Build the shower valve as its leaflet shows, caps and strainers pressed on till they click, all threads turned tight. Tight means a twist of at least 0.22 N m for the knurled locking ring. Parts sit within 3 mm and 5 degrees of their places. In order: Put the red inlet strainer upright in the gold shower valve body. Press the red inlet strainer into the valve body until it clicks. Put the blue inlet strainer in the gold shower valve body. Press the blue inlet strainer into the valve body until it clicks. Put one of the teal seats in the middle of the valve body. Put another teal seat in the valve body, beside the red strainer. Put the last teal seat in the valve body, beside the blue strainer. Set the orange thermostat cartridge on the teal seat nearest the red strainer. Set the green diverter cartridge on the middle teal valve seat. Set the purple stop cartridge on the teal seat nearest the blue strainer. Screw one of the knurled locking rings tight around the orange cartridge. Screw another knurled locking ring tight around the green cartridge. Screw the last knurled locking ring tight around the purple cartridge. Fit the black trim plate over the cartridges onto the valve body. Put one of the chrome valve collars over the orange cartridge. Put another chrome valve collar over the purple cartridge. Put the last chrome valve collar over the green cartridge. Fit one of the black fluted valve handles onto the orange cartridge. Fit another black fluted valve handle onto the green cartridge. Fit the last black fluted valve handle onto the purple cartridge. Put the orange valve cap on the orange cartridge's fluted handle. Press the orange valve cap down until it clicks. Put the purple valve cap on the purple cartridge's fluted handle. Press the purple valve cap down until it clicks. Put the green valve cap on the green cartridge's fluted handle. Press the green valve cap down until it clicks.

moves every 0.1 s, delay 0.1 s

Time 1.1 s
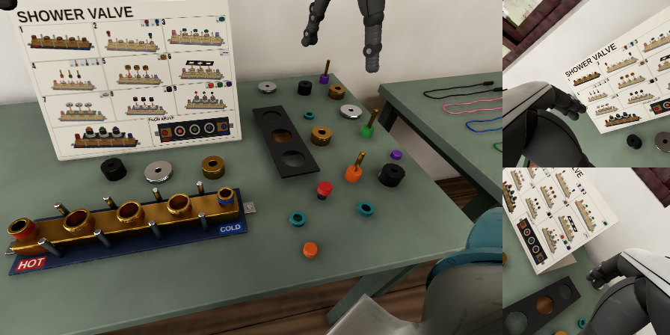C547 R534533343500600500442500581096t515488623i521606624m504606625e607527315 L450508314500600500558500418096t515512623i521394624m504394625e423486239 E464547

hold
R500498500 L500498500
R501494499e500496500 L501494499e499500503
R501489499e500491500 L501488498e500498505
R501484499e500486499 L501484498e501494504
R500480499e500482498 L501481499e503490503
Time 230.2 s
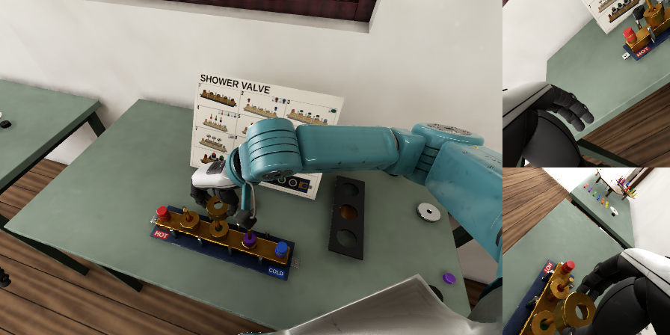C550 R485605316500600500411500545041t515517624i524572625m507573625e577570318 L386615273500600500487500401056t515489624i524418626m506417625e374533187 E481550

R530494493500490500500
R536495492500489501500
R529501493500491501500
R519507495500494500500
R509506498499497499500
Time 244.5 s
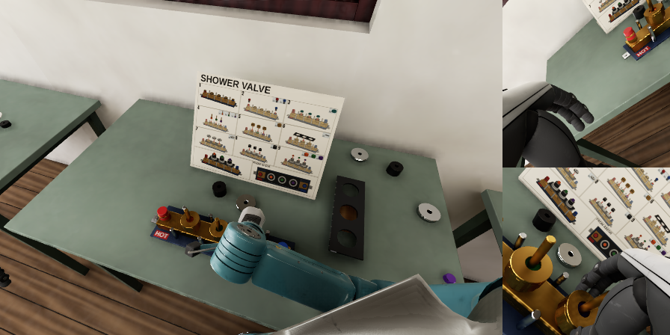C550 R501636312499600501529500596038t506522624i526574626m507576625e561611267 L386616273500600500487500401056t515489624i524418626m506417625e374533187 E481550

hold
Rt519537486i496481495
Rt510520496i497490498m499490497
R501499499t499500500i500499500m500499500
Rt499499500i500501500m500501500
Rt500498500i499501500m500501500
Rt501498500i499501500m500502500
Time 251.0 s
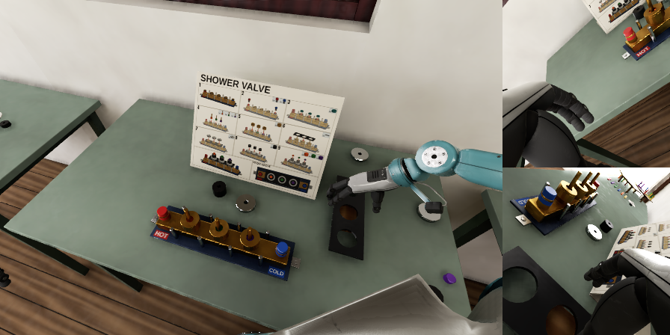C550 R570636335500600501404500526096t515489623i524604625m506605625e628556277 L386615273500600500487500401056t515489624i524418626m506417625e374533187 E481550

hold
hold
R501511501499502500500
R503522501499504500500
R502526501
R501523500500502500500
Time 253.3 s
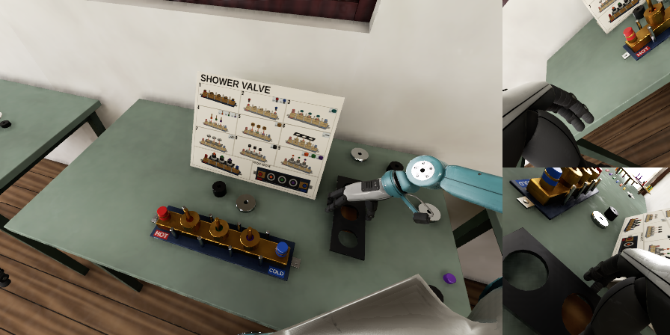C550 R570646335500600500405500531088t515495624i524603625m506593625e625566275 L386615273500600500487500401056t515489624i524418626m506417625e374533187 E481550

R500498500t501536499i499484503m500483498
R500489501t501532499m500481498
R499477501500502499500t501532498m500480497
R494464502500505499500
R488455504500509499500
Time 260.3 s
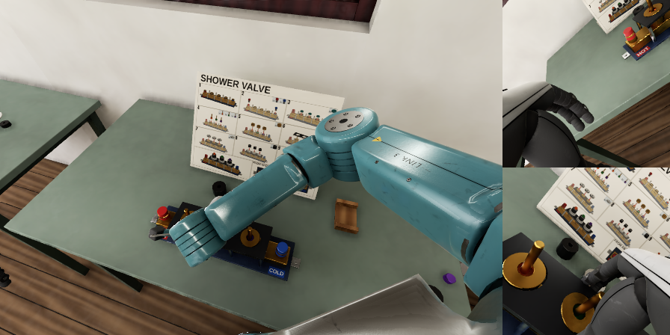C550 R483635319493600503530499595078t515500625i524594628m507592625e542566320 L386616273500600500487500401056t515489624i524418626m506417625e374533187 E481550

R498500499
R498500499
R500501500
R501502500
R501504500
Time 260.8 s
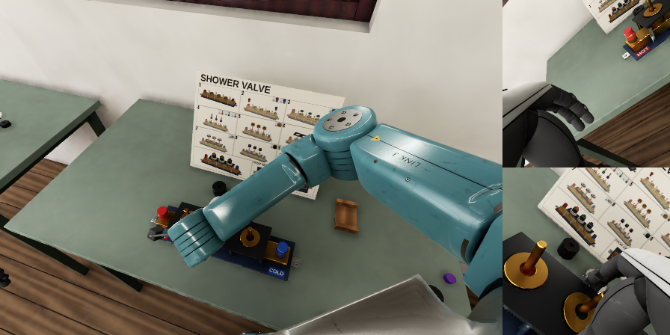C550 R482635318493600503530499595078t515500625i524594628m507592625e541565320 L386615273500600500487500401056t515489624i524418626m506417625e374533187 E481550

R500505500
R500504500
hold
R501501500500500500500
hold
R500501500t501525500i499495501m499486499
Rt500509501i500499500m500495500
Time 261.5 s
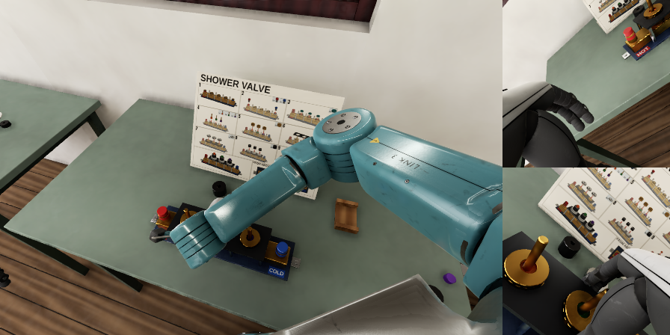C550 R482637319493600504530499595080t515498625i523594628m506593625e541566320 L386615273500600500487500401056t515489624i524418626m506417625e374533187 E481550

Rt500499500i500501500m500501500
Rt500499500i500501500
Rt500499500m500502500
hold
Ri500501500
hold
Rt500501501
hold
R500498500
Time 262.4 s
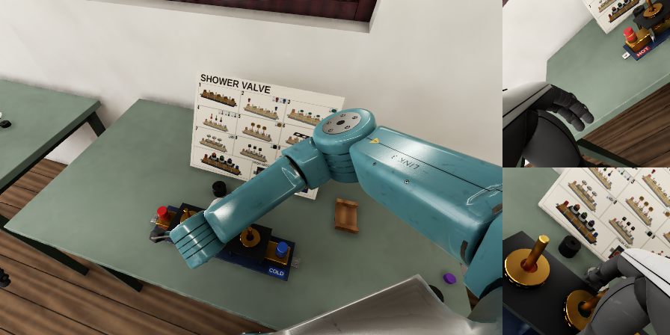C550 R482637319493600503530499595084t515496625i524596627m506595625e541566320 L386615273500600500487500401056t515489624i524418626m506417625e374533187 E481550

R500488500
R500476500t500501500
R501463501t500500499i500501500m500501500e503479508
R502454503500498500500t500498499i500504499m500505500e505473510
R504450508500494499500t500497499e510467512
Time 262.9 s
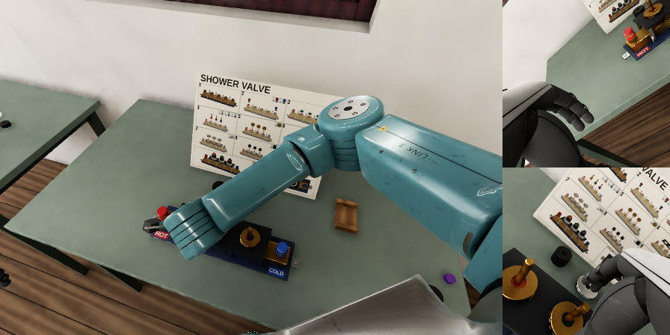C550 R482625319493600503530499595083t515497625i524596627m506595625e542562322 L386616273500600500487500401056t515489624i524418626m506417625e374533187 E481550

R507453512499491499500t500497500i500503499m500504500e515457513
R510467518499487498500t500498500i500501499e523460511
R513484522499483498500t500499500e531473507
R514501524500482498500
R514511525500482498500e534499501
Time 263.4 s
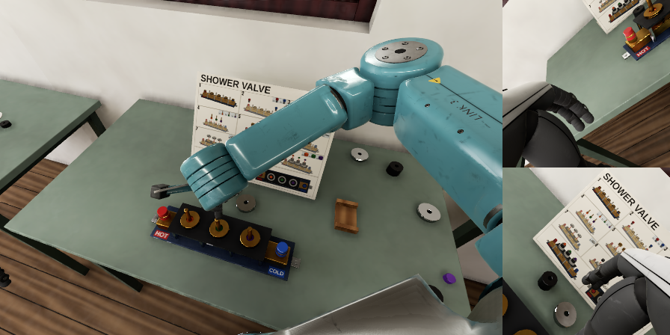C550 R488608327495600501507499600089t515494625i523596627m506600625e552543327 L386616273500600500487500401056t515489624i524418626m506417625e374533187 E481550

R513518524500481498500e534505499
R514522524500481498500
R514529524500482498500
R513535523500483499500
R511541519500486499500e514515496
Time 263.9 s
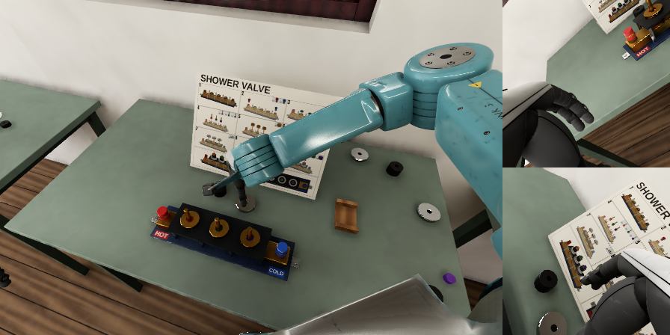C550 R496622341499600500470500595089t515494625i523596627m506600625e571546326 L386615273500600500487500401056t515489624i524418626m506417625e374533187 E481550

R508543514500489499500e506518496
R505537507500494500500e500517497
R502527503501498500500
R500514501
R500504500500500500500
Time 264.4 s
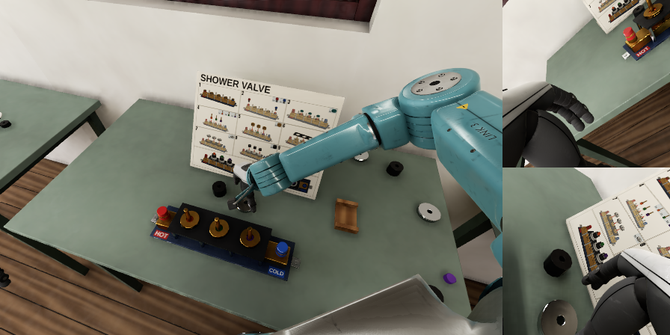C550 R498639346500600500460500592089t515494625i523596627m506600625e572554325 L386615273500600500487500401056t515489624i524418626m506417625e374533187 E481550

hold
hold
R500512500t500501500i501506498m500497500
R500523501t500507500i501500498m500492500
R500527501t500510500i500496498m500490500
R500523501m500495500
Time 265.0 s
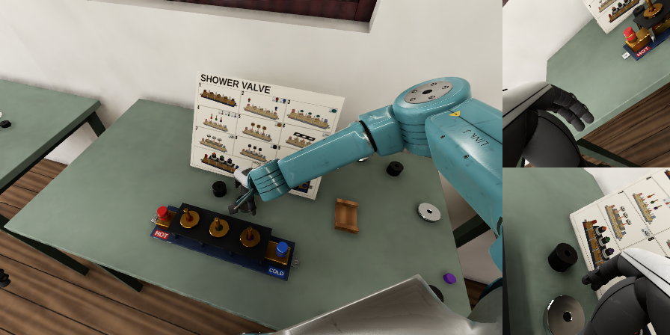C550 R498645346500600500460500592082t515498625i524596627m506595625e570559324 L386615273500600500487500401056t515489624i524418626m506417625e374533187 E481550

R500514500t500502499i500499499m500496500e496507498
R500505500t500498500m500499500e498501500
Rt500507500i500495500m500495499e500499500
Rt500502500i500497500m500499500
Rt500503500m500498500
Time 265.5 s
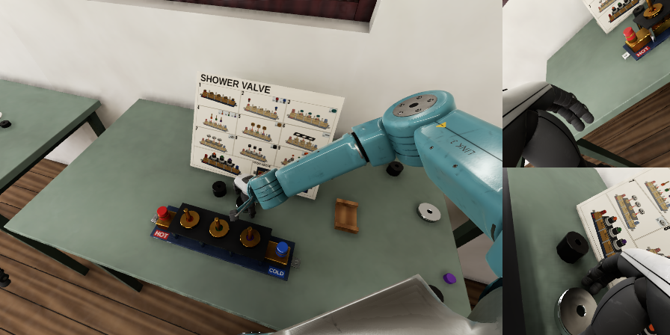C550 R498650346500600500460500592072t515503625i524592625m506590625e569561323 L386615273500600500487500401056t515489624i524418626m506417625e374533187 E481550

Rt500508500i500495500m500495500
Rt500503500m500495500
Rt500503500i500495500m500495500
Rt500503499i500495500m500495500
Rt500503500i500495500m500495500
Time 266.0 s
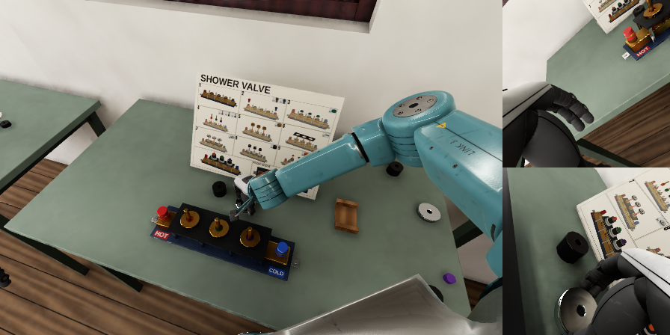C550 R498650346500600500460500592058t515510625i523584625m506583625e569561323 L386616273500600500487500401056t515489624i524418626m506417625e374533187 E481550

Rt500504500i500495500m500495500
Rt500499500i500495500m500501500
Rt500501500i500499500m500499500
Rt500508500i500498500m500497500
Rt501515499i500495500m500493499
Rt501517498i499493499m500493498
R500498500m500492498
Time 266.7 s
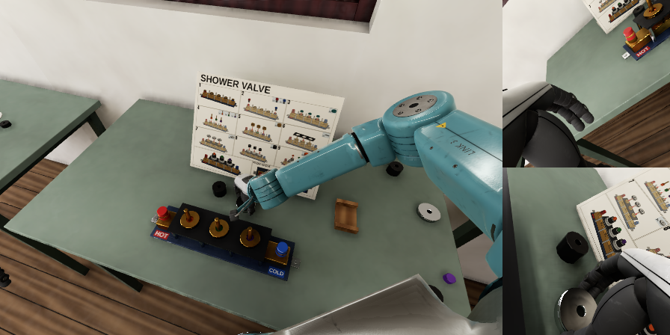C550 R498650346500600500460500592051t515513625i524579626m506580625e569561323 L386615273500600500487500401056t515489624i524418626m506417625e374533187 E481550

R500488499t501516498i499491499m500491498
R498476499
R493463496500499501500e503478506
R488455493500498500500e500472507
R482452489500497500500e494474506
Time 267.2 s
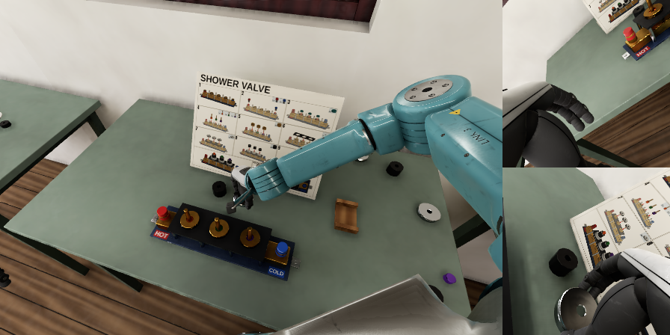C550 R495635344500600500459500591051t515513625i524579625m506579625e571552325 L386615273500600500487500401056t515489624i524418626m506417625e374533187 E481550

R476453485500496500500e487475506
R471457481500496500500e480476506
R467460480500496500500
R465462479500495500500
R464465477500494500500
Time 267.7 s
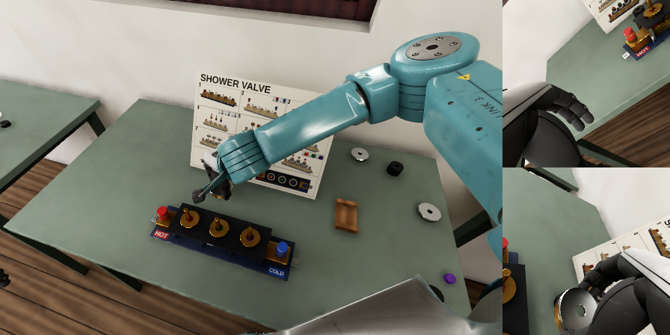C550 R480612334499600500452499588051t515513625i524579625m506579625e560540328 L386615273500600500487500401056t515489624i524418626m506417625e374533187 E481550

R463470477500494500500e467483499
R464476478500495500500
R472490483499496500500
R482505489
R492507496500499500500
